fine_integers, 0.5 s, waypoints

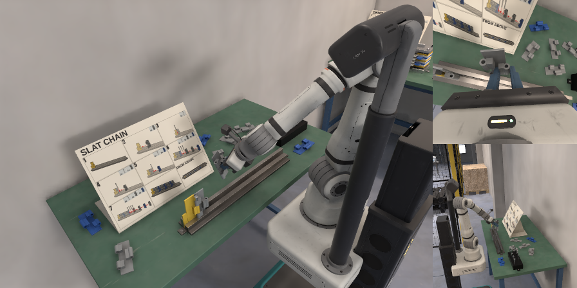R 332 210 142, 66 0 -75, 28 -93 25, 22. Base. Camera -250 730 782, 63 -52 -58, -67 -74 -6
33152,20985,14187,27647,5402,10524,2184,0,0,0

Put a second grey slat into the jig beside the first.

26591,27361,11340,28429,645,13106,0,1,8,-4
